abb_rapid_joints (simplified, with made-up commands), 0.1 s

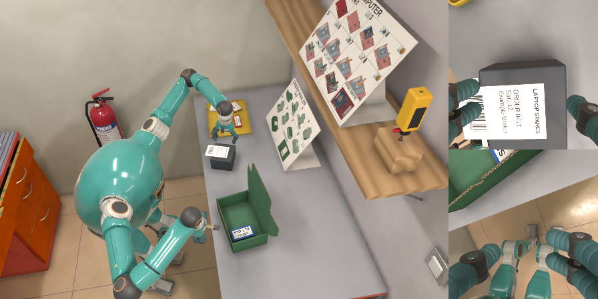R joints 95 86 -38 122 -63 88 -26, 417 -188 168, 0 35 -94, 0 -94 -35, 39, tips 0 -29 145, 12 28 146, -12 28 147. L joints 147 102 -108 123 -73 95 39, 394 352 133, -7 12 -99, 99 -13 -9, 76, tips 0 47 146, 12 -46 147, -12 -45 147. Torso joints 359. Base. Camera 708 -869 1404, -17 66 -73, 98 20 -5
T_ROB_R: MoveAbsJ [94.8,86.5,-38.5,121.7,-63.3,88.0,-26.4], v10, fine, tool0;
T_ROB_R: g_MoveTo 39.3;
T_ROB_R: Set_thumb [0.0,-28.7,145.3];
T_ROB_R: Set_index [11.5,27.7,146.5];
T_ROB_R: Set_middle [-11.5,27.7,146.6];
T_ROB_L: MoveAbsJ [147.1,102.0,-107.6,123.2,-72.7,95.4,39.5], v10, fine, tool0;
T_ROB_L: g_MoveTo 75.8;
T_ROB_L: Set_thumb [0.0,47.1,145.5];
T_ROB_L: Set_index [11.5,-46.1,146.7];
T_ROB_L: Set_middle [-11.5,-45.4,147.1];
Set_torso [359.0];
Set_base [0.0,0.0,0.0];

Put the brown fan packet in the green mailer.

T_ROB_R: MoveAbsJ [94.9,86.4,-38.5,121.7,-63.3,88.1,-26.3], v10, fine, tool0;
T_ROB_R: g_MoveTo 39.9;
T_ROB_R: Set_thumb [0.0,-29.5,145.6];
T_ROB_R: Set_index [11.5,28.1,146.5];
T_ROB_R: Set_middle [-11.5,28.0,146.7];
T_ROB_L: MoveAbsJ [144.7,109.3,-106.7,119.6,-76.8,99.9,36.7], v400, fine, tool0;
T_ROB_L: g_MoveTo 76.3;
T_ROB_L: Set_thumb [0.0,47.4,145.5];
T_ROB_L: Set_index [11.5,-46.4,146.7];
T_ROB_L: Set_middle [-11.5,-45.7,147.1];
Set_base [0.0,-0.2,0.0];
